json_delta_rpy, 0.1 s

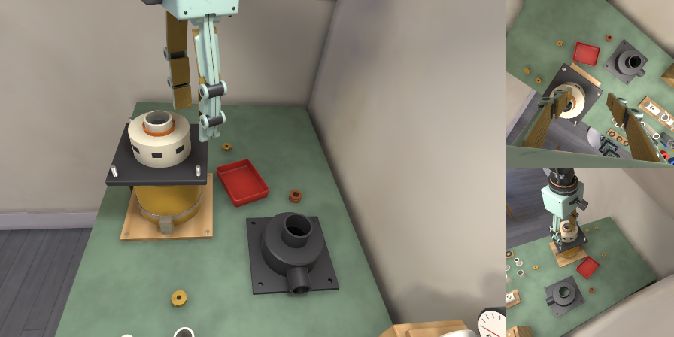R 667 -553 302, 0 0 -100, -88 -47 0, 91. Camera 250 -584 581, 70 -13 -70, -10 -99 9

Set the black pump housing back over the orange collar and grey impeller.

{"arm": {"position": {"x": -11.5, "y": -23.9, "z": -9.0}, "rotation": {"roll": 0.1, "pitch": -0.3, "yaw": 6.1}, "grip": 0.44}}
